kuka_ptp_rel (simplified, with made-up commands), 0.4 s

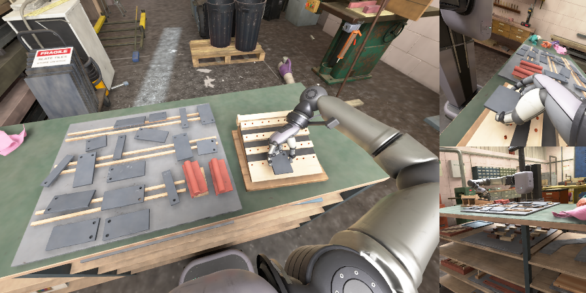R joints 96 79 83 95 -42 -99 -54, 343 -266 910, -54 6 -84, 8 100 1, 36, tips 11 6 104, 12 70 105, 5 38 53, -9 36 47. Torso joints 681. Base. Head -14 53. Camera 123 -21 1346, 59 -15 -80, -25 -97 0

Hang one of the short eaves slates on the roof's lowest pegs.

PTP_REL {A1 -2.04, A2 -0.48, A3 -2.08, A4 -0.69, A5 -1.11, A6 2.62, A7 -3.10}
GRIP(20.5)
